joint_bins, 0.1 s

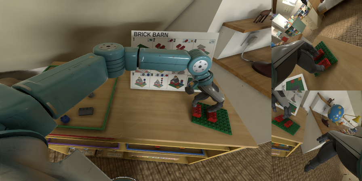R joints 19 81 26 138 77 -88 43, 455 -355 199, 0 0 -100, 100 0 0, 96, tips 15 -12 123, 21 106 124, 4 106 125. L joints 101 11 -86 76 91 -54 -16, 589 -77 69, 0 0 -100, -21 98 0, 44, tips 15 -17 124, 21 -76 126, 4 -76 125. Torso joints 112. Base. Head 32 49. Camera 230 41 457, 56 35 -76, 53 -85 0

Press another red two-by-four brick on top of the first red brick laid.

128 128 128 128 128 128 128 255 128 128 128 128 128 128 128 128 128 128 148 128 152 124 127 136 117 128 128 128 128 128 128 128 128 128 128 128 128 128 128 128
